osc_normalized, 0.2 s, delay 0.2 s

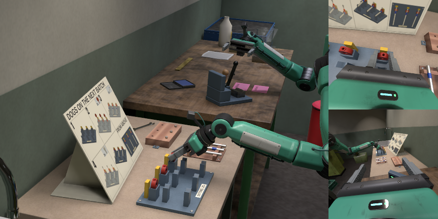R 591 -9 296, -19 98 -7, 98 19 7, 110. L 437 735 71, 72 25 -65, 30 -95 -3, 32. Base. Camera -426 2154 812, 51 -79 -33, -83 -56 6

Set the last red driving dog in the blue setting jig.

[0.000, 0.000, 0.000, 0.000, 0.000, 0.000, -1.00, 0.000, 0.000, 0.000, 0.000, 0.000, 0.000, -0.06, 0.000, 0.000, 0.000]
